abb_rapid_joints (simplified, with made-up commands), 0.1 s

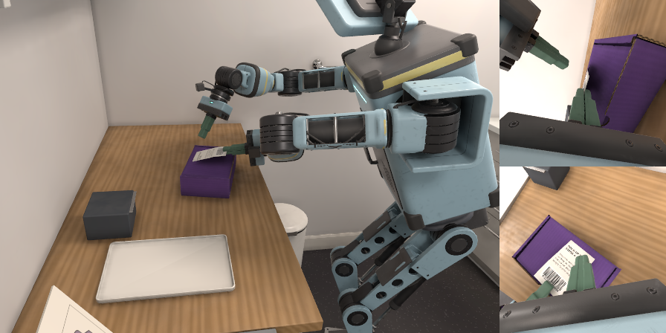R joints 95 35 -64 91 73 -69 -1, 626 -118 941, 36 44 -82, 77 -64 0, 0. L joints 107 -7 -118 94 3 -99 28, 542 -87 901, 99 -1 -17, -17 0 -99, 0. Torso joints 411. Base. Camera 417 1021 1409, 4 -89 -45, -100 -6 4
T_ROB_R: MoveAbsJ [95.0,34.8,-63.7,90.8,72.8,-68.8,-0.6], v10, fine, tool0;
T_ROB_R: g_MoveTo 0.0;
T_ROB_L: MoveAbsJ [106.8,-6.6,-117.8,93.9,3.3,-99.2,28.4], v10, fine, tool0;
T_ROB_L: g_MoveTo 0.0;
Set_torso [410.5];
Set_base [0.0,0.0,0.0];

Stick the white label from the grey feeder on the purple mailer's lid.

T_ROB_R: MoveAbsJ [93.2,30.8,-65.2,87.1,69.8,-66.1,-0.9], v300, fine, tool0;
T_ROB_L: MoveAbsJ [105.2,-7.3,-118.5,91.6,2.5,-98.6,28.9], v100, fine, tool0;
